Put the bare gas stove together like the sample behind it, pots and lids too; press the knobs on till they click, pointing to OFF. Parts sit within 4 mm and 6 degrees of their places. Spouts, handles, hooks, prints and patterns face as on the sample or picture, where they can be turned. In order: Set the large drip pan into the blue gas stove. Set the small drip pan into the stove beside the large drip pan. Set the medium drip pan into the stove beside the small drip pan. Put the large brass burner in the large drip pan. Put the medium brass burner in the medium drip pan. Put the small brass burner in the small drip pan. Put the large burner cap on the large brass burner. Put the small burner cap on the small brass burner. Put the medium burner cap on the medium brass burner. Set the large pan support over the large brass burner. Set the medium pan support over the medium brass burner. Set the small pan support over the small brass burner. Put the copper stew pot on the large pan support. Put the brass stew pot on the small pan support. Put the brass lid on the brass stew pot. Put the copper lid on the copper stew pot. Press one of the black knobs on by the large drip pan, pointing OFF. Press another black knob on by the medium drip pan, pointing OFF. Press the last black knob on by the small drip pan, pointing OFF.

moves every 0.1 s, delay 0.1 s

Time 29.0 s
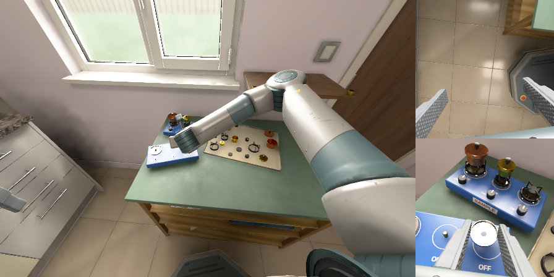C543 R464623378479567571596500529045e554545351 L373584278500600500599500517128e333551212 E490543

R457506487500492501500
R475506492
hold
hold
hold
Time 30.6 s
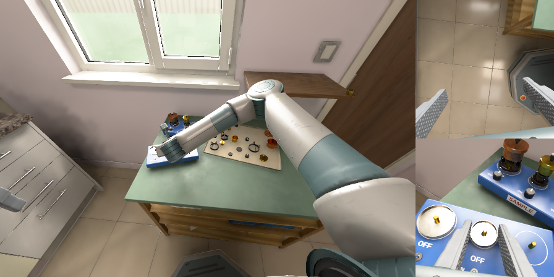C543 R452630374473567569593500536045e546552350 L373583278500600500599500517128e333550212 E490543

hold
R501500499500500500520
hold
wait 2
R502497499
R504488500e502489500
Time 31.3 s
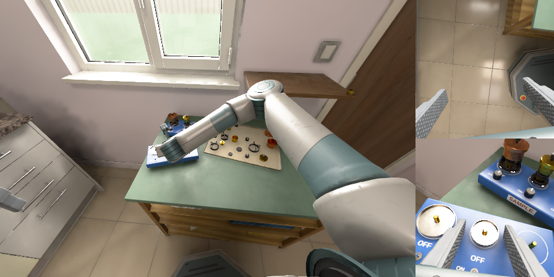C543 R453630374473567569593500536065e546552350 L373583278500600500599500517128e333550212 E490543

R509477500e507481500
R526470502501499500500e525475501
R545470503e546476501
R563475504502498501500e567480500
R572482505502497501500e575485496
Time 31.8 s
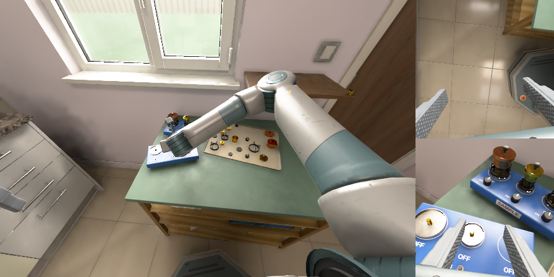C543 R463621375472566570593500537065e558544351 L373583278500600500599500517128e334551212 E490543

R576486505503497501500e582488492
R577489505503497501500e583493486
R577491507503498501500e585494481
R575493512502497501500e585495475
R569496525502497501500e579497472
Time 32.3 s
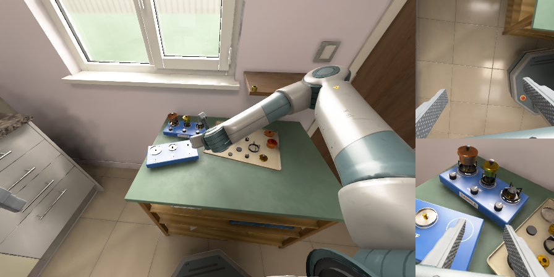C543 R492617378468563571591500541065e590540345 L373583278500600500599500517128e333551212 E490543

R561502538502497501500e572509471
R548507553503497501500e557518475
R536512563503497501500e539521482
R528514569503497501500e520520490
R523515572503497502500e513522494
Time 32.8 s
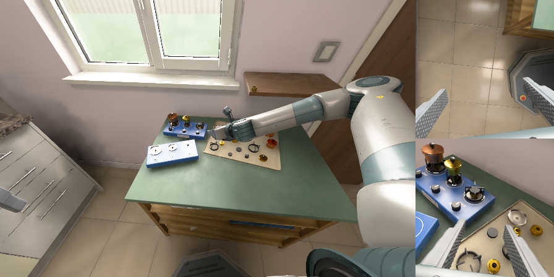C543 R510620398465561571589500545065e611545337 L373584278500600500599500517128e333551212 E490543

R521516572e504523499
R519517569503498502500e498524503
R516518557e495527503 Le500498501
R512518543502499501500e494526503
R507513525e494519503
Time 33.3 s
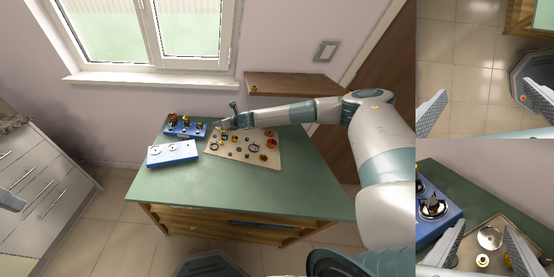C543 R517627423462558572588500547065e611554336 L373584278500600500599500517128e333551212 E490543

R504508512
hold
hold
hold
R499509500500500500497
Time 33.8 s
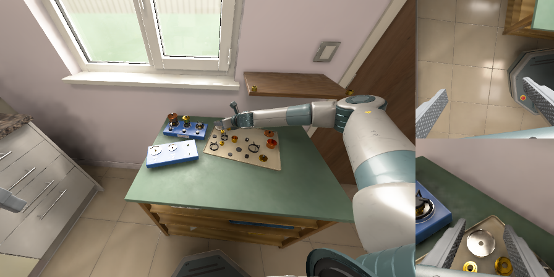C543 R518630426461558572588500547065e611557337 L373584278500600500599500517128e333552212 E490543

R498518501
R498525500
R499525500
R501517500
R501509499
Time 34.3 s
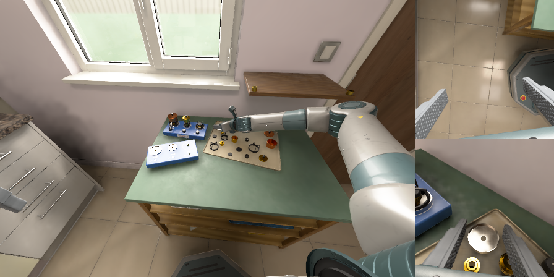C543 R517637426461558572588500547062e609563337 L373584278500600500599500517128e333552212 E490543

R501503499
hold
hold
R501499499500500500460
R501499499500500500460
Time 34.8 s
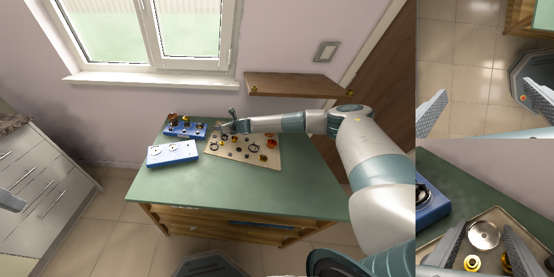C543 R517638426461558572588500547053e609564337 L373584278500600500599500517128e333552212 E490543

R501499499500500500490
R501499499500500500490
R501497499500500500490
R501488499
R500476497
R498463485501504500500
R495457470500508500500e506483498
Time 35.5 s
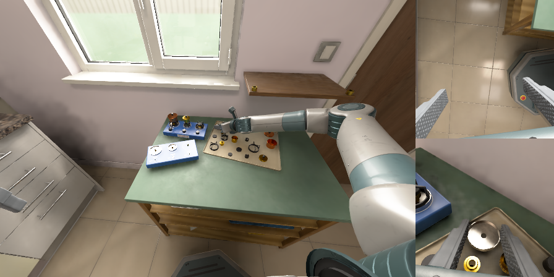C543 R517635426462558572588500547053e610561337 L373584278500600500599500517128e333552212 E490543

R492460453500513500500e504487499
R490467442500517500500e494493504
R489475434500519500500e486500508
R488479431501521500500e474504514
R484482430501521500500e458506520
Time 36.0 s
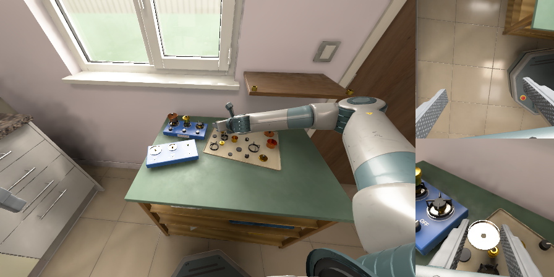C543 R513621407476558578595500530053e609558338 L373584278500600500599500517128e333551212 E490543

R478486433501522500500e441508526
R465491442500523500500e419510531
R453496453500524500500e396502532
R442502467500523500500e379489527
R435505478500522500500e375476519
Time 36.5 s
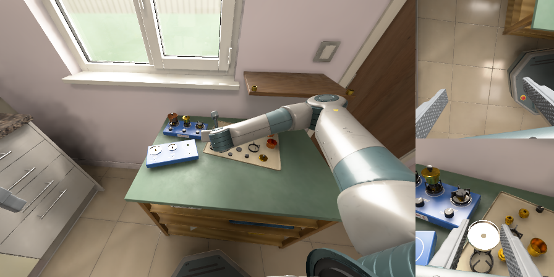C543 R502617385499558582600500501053e578559349 L373583278500600500599500517128e333551212 E490543

R432509486500520500500e375471508
R434511490500519500500e383471497 Le500499499
R446512493500515500500e403477490 Le500497500
R460514495500511500500e427483488
R477511496
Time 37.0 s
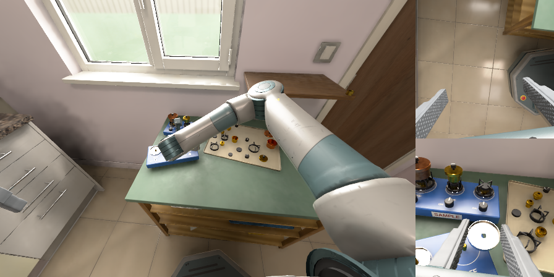C543 R478622380521557579597499475053e537550349 L373584278500600500599500517128e334551212 E490543

R489506498500503501500
hold
R500500499
hold
hold
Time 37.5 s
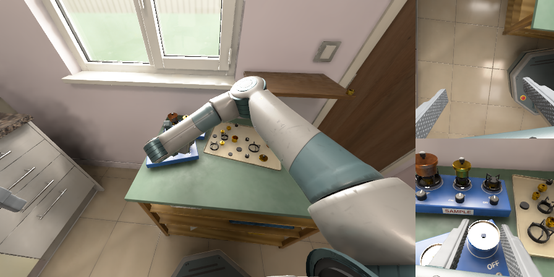C543 R473624380523558578596500472053e532548347 L373583278500600500599500517128e333550212 E490543

R501500499
R502502499
R502505499
R502508499
R502510499
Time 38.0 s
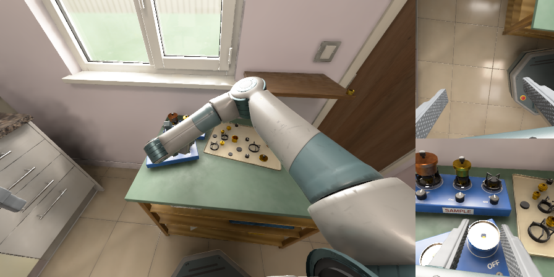C543 R473625380523558578596500472053e532549348 L373583278500600500599500517128e334551212 E490543

R501511499
R501510499
R501509500
R501506499
hold
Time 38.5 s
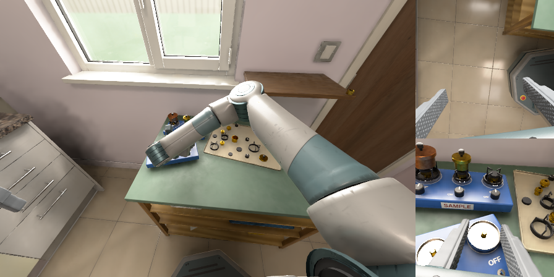C543 R474629380523558578596500471053e531552347 L373583278500600500599500517128e334551212 E490543

hold
R501500499
hold
hold
R501500500500500500519
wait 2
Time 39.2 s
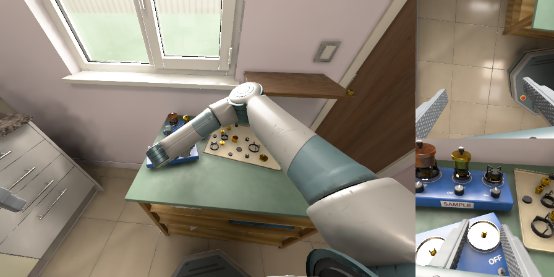C543 R473630380523558578596500472072e531553347 L373583278500600500599500517128e333551212 E490543

R501499499
R501493499
R501484499
R502468500e502475500
R503452501e502454498
R510443506499500500500e511443498
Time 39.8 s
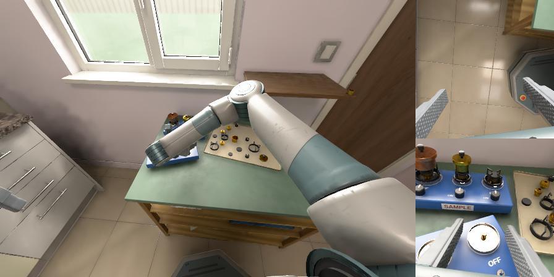C543 R474625380523558578596500472072e532547347 L373583278500600500599500517128e334551212 E490543

R520442513498500501500e525445499
R534452522496500501500e543457502
R546468530495500502500e557472504
R553482536494500502500e564483504
R557492539494500502500e565490502
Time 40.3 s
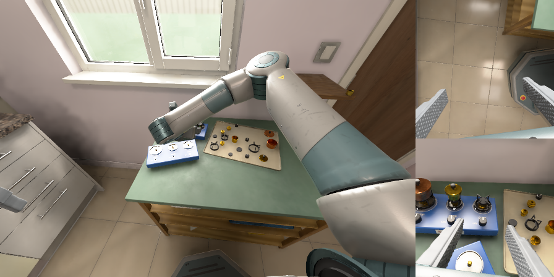C543 R486607388522562576596500472072e548531348 L373584278500600500599500517128e333551212 E490543

R559496540494500502500e566500501
R559498540494500502500e565505499
R560499540493500502500e564506496
R560500540493500502500e559503493
R560500541494500502500
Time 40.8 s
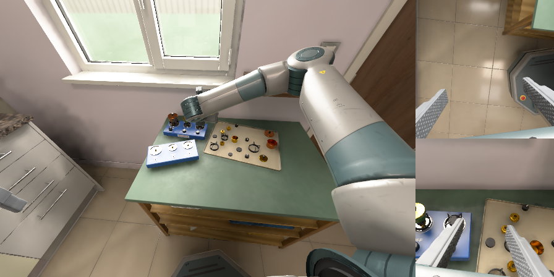C543 R505606403521568570596500472072e573531347 L373584278500600500599500517128e333551212 E490543

R559501540494500502500
R557509538494500502500
R552522535495500502500
R542537528496500502500e524524497
R529551519e512531501
